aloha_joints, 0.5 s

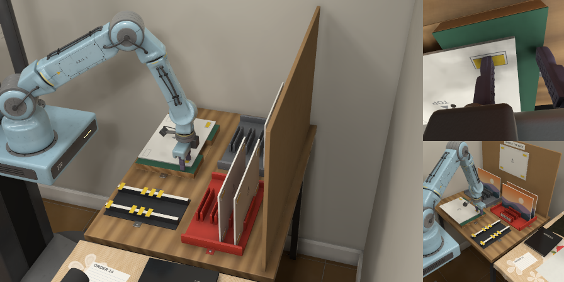R joints -26 57 -3 103 3 22 9, 525 199 46, 1 0 -100, 1 -100 0, 44. Torso joints 582. Base. Camera 1090 -1111 1181, -27 75 -60, 95 31 -4
[-0.448, 1.002, -0.061, 1.802, 0.056, 0.389, 0.166, 0.61, 0.582, 0.000, 0.000, 0.000]

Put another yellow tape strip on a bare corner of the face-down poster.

[-0.348, 0.909, -0.041, 1.996, 0.059, 0.272, 0.125, 0.61, 0.581, 0.000, 0.000, 0.000]
